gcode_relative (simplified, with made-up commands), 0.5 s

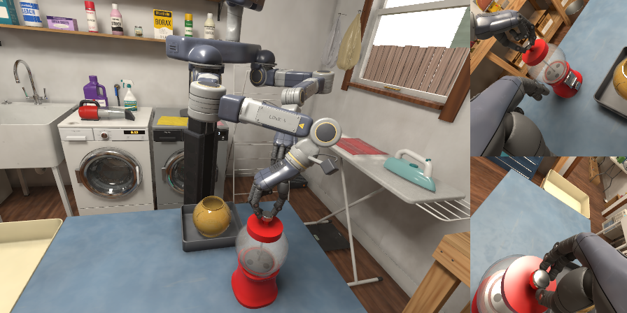R 527 -437 1094, 4 -3 -100, -76 -65 -1, 20, tips 13 29 125, 24 67 125, 6 60 125, -10 43 56, -22 42 51. L 429 -200 1111, 0 0 -100, -38 93 0, 96, tips 15 13 123, 24 -106 124, 6 -106 125, -10 -40 66, -21 -39 60. Base. Camera 714 -890 1468, -50 75 -43, 81 58 9

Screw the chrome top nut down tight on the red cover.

T1 G91 G1 X1.4 Y-4.5 Z-1.0 A0.5 B1.1 C29.8 S39.1
T1 M100 (thumb) 1.4 -8.6 0.2
T1 M100 (index) -0.4 6.0 0.1
T1 M100 (middle) -0.1 13.9 0.2
T1 M100 (ring) 0.4 -0.6 6.1
T1 M100 (little) -0.1 -1.3 3.5
T2 G91 G1 X0.4 Y-0.3 Z-0.2
